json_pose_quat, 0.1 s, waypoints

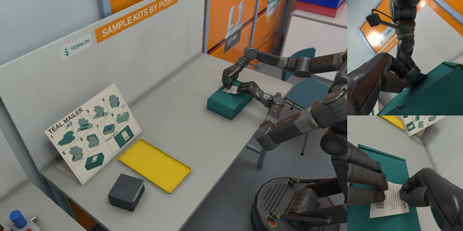R 589 -23 98, 3 7 -100, 51 86 8, 0, tips 15 44 124, 22 53 126, 4 50 125, -12 50 122, -28 53 109. L 516 -23 112, 88 3 -47, -47 8 -88, 0, tips 16 -42 124, 22 -53 125, 4 -52 126, -13 -49 121, -27 -50 110. Base. Camera -30 1275 1125, 47 -58 -66, -79 -61 -2
{"right": {"position": [0.589, -0.023, 0.098], "rotation": [0.007, 0.265, 0.963, 0.040], "gripper": 0.000, "thumb": [0.015, 0.044, 0.124], "index": [0.022, 0.053, 0.126], "middle": [0.004, 0.050, 0.125], "ring": [-0.012, 0.050, 0.122], "little": [-0.028, 0.053, 0.109]}, "left": {"position": [0.516, -0.023, 0.112], "rotation": [0.386, -0.588, 0.625, -0.340], "gripper": 0.000, "thumb": [0.016, -0.042, 0.124], "index": [0.022, -0.053, 0.125], "middle": [0.004, -0.052, 0.126], "ring": [-0.013, -0.049, 0.121], "little": [-0.027, -0.050, 0.110]}, "base": [0.000, 0.000, 0.000]}

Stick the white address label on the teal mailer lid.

{"right": {"position": [0.588, -0.023, 0.082], "rotation": [0.013, 0.266, 0.963, 0.046], "thumb": [0.016, 0.053, 0.120], "index": [0.021, 0.048, 0.124], "middle": [0.004, 0.047, 0.124]}, "left": {"position": [0.516, -0.024, 0.113], "rotation": [0.386, -0.587, 0.625, -0.339], "thumb": [0.017, -0.050, 0.121], "index": [0.020, -0.046, 0.122], "middle": [0.004, -0.049, 0.125]}, "base": [0.000, 0.000, -0.001]}
